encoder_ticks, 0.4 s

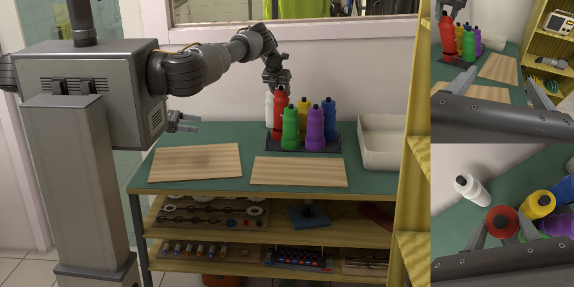R joints 94 26 -124 41 -44 8 -50, 799 -437 221, 51 -13 -85, -24 -97 0, 57. L joints 64 16 -108 97 13 -2 -118, 469 -154 199, 14 -98 -17, -99 -15 0, 95. Torso joints 924. Base. Camera -1033 -645 830, 88 25 -41, 24 -97 -7
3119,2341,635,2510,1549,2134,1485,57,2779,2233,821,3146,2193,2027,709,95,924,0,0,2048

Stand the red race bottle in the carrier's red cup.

3094,2333,636,2493,1565,2131,1485,47,2779,2233,821,3147,2193,2027,709,95,924,0,0,2048
